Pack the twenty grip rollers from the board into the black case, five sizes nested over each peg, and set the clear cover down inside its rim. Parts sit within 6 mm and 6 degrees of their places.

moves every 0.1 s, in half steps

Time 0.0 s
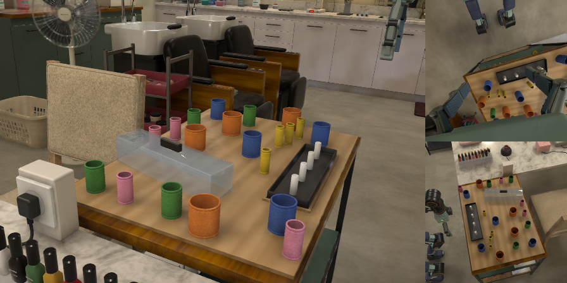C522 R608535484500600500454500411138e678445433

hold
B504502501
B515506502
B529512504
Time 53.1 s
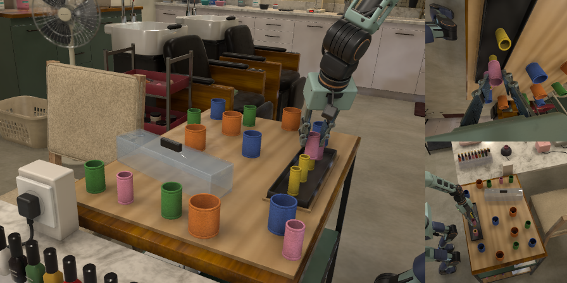C522 R569587478498589545400501493030e621451449

R500540500e468520529
R500530500
R502520499
R500512500
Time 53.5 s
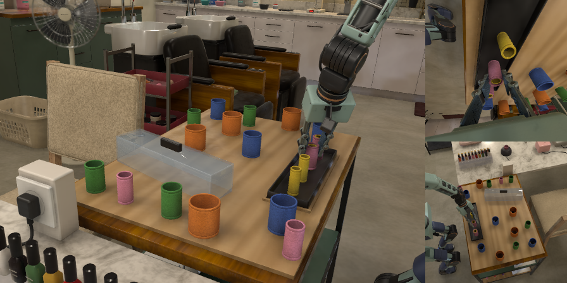C522 R569593478498589545400501493030e615454453

R500506500
hold
hold
R500500500500500500513
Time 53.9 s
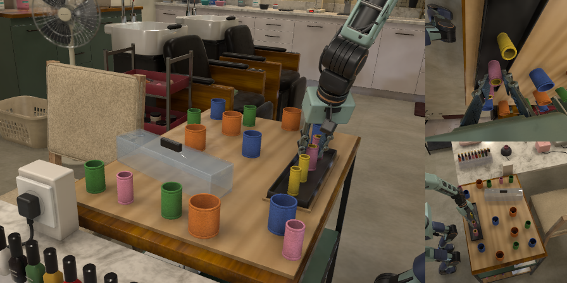C522 R569594478498589545400501493031e615455454

hold
hold
hold
R500496500
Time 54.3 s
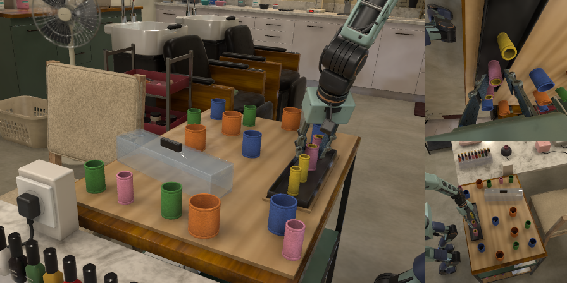C522 R569594478498589545400501493044e615455454

R500474500
R500450500
R497440499
R491448496500498500500
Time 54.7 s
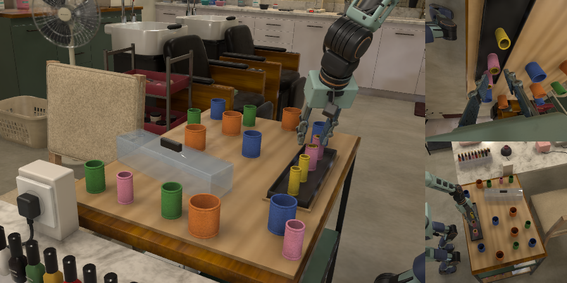C522 R569583478497589545400501493044e622450448

R471470489500496500500
R450488480500492500500
R425500469500486500500
R407500461500480500503
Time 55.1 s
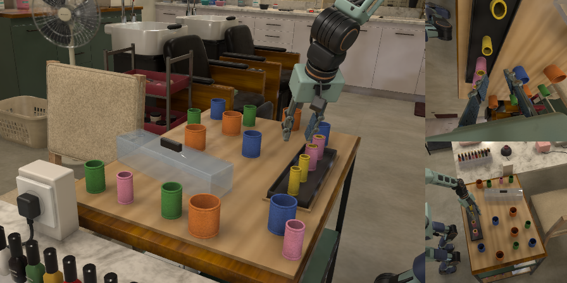C522 R556581473494589545401501485044e620451448

R399500456500476500500e445528524
R400500458500476500504e447530523
R397500457501474502500
R397500457501474502500
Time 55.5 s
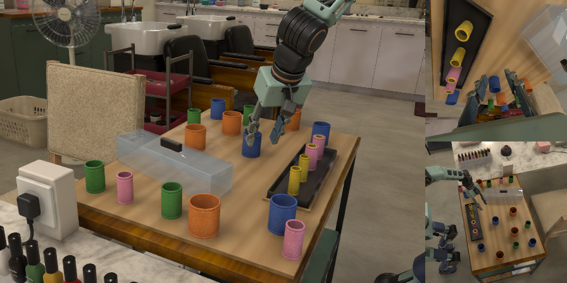C522 R534581463486589543406501467048e608457452

R399500456499472503500
R400500458499472503500
R399500456499472503500
R398500454498472501500e448542506
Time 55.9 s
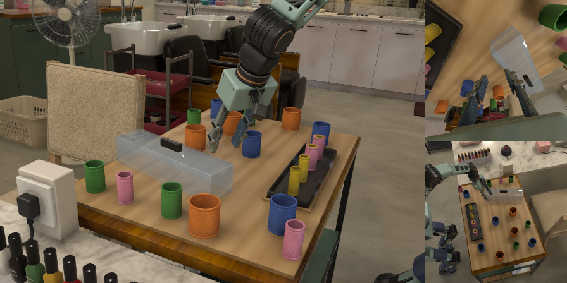C522 R513581453478589539414501449048e596465453

R396498455499472503500e448546506
R397498457499472503500
R399500456499472503500
R396500455501472502500
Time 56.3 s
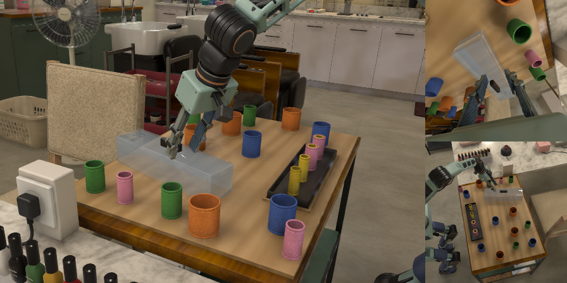C522 R491581444471590533426501433048e585476453

R397500457501474502500
R399498456499476503500
R408500460499480503500
R421502466500484504500e460556479
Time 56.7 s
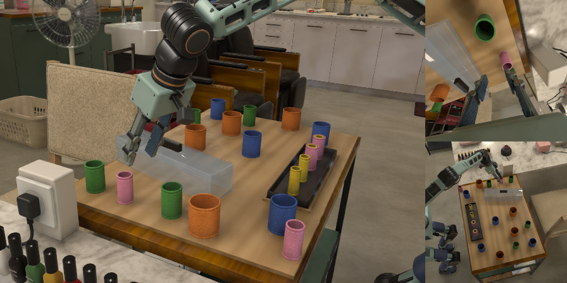C522 R471581435466590528437501422048e573489448

R442502475500488504500
R462502485
R479504491499496503500
R491510496
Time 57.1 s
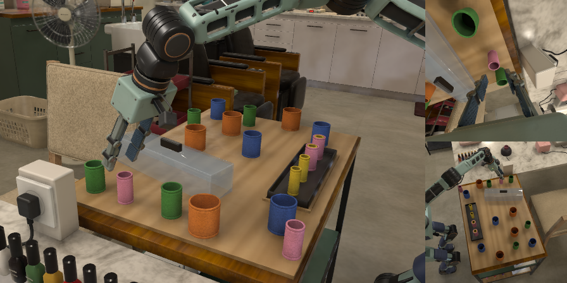C522 R464582432464589526441500419048e569496444

hold
hold
hold
hold
hold
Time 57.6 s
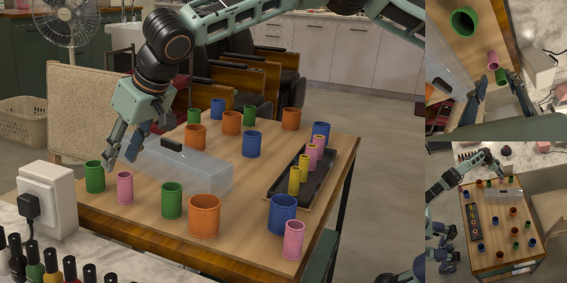C522 R463583432463589526441500419048e568497445

R502508499
R504518500
R504526500
R502528499
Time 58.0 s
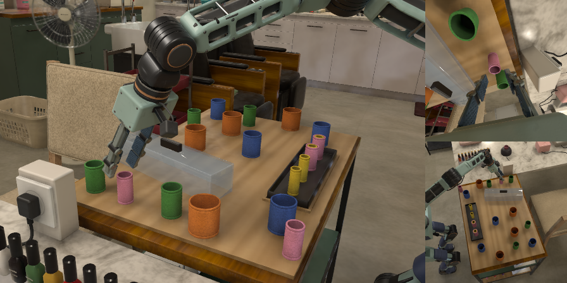C522 R464587432463589526441500419048e568497445

R501536497
R500542500
R500538500
R499524498500500500460
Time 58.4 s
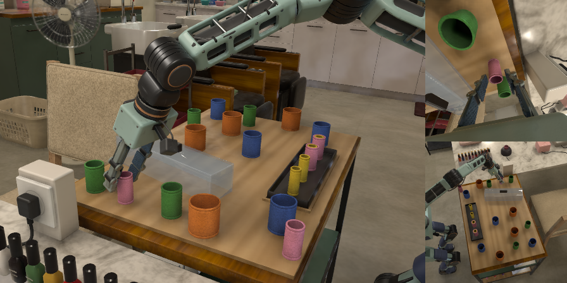C522 R464595431463589526441500419048e567501444

R502514499500500500460
R501506502500500500460
R501502502500500500462
hold
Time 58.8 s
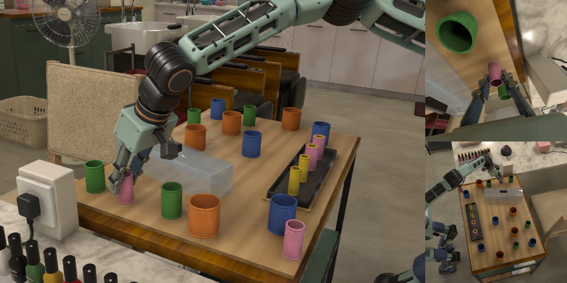C522 R464596431463589527441500419031e566501444

hold
hold
hold
R503474501500502500500
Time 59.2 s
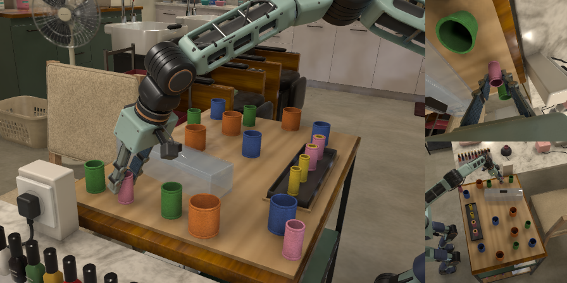C522 R464596431464589527441500419030e566501444

R513446502500504500500e515468510
R535426510500510500500e528446516
R559426519500518500500e541428516
R579438526500522500500e550422515
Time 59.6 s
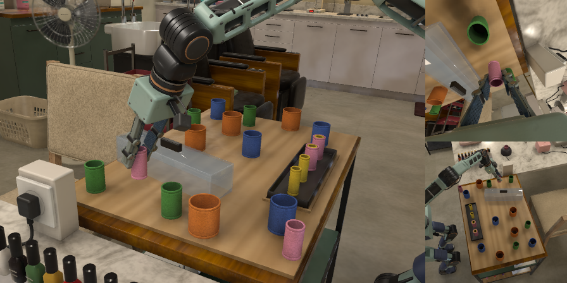C522 R473580434465589530434499425030e572490447

R592454528501524497500e553426516
R600472531501526497500e554434513
R604482533501528497500
R606490532499530498500
